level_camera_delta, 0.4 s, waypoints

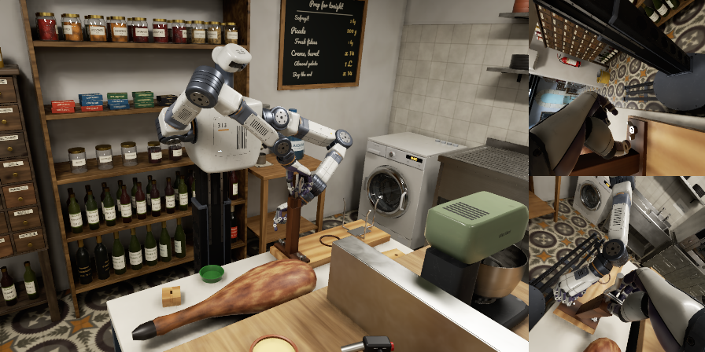R 131 535 1308, -3 100 -2, 83 4 55, 8, tips 17 37 125, 23 60 124, 3 59 125, -12 70 122, -28 72 109. L 104 735 1380, -11 91 -41, 97 0 -26, 35, tips 15 -12 124, 15 -81 125, 7 -44 74, -10 -40 66, -22 -39 59. Base. Camera 841, 1 34 94, 100 -3 0

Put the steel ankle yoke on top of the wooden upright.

R499507500500500500492t500509497i500496499m500497499r500500500l500500500 L499500501500500500501t500500500i500501500m500500499r500500500l500500500 B500500500
